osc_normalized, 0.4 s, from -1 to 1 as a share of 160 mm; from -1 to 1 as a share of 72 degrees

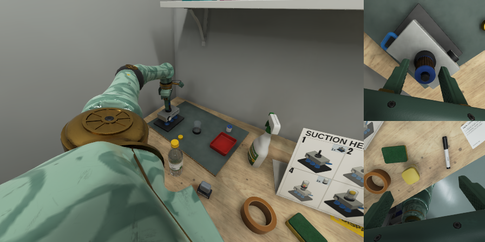R 465 -148 297, 0 0 -100, 9 -100 0, 110. L 321 737 145, 0 0 -100, -56 -83 0, 50. Base. Head 62 41. Camera 69 75 617, 36 67 -65, 88 -47 0

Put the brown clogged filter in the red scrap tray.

[0.000, 0.000, 0.000, 0.000, 0.000, 0.000, -1.00, -0.001, -0.005, -0.010, 0.000, 0.000, 0.000, 0.09, 0.000, 0.000, 0.000, 0.000, 0.000]
